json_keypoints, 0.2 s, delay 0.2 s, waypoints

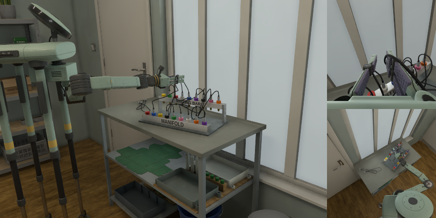R 843 21 1051, 91 41 -2, 40 -90 -17, 24. Base. Camera 689 -1544 1313, 3 96 -27, 100 -4 -4
{"arm": {"points": [733.8, -28.8, 1053.2, 834.2, 40.5, 1055.0, 851.9, 1.0, 1047.5]}, "base": [0.0, 0.0, 0.000]}

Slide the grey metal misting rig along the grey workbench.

{"arm": {"points": [683.7, 82.6, 1101.0, 793.5, 134.8, 1092.0, 799.0, 101.4, 1066.1]}, "base": [0.0, -0.1, 0.000]}
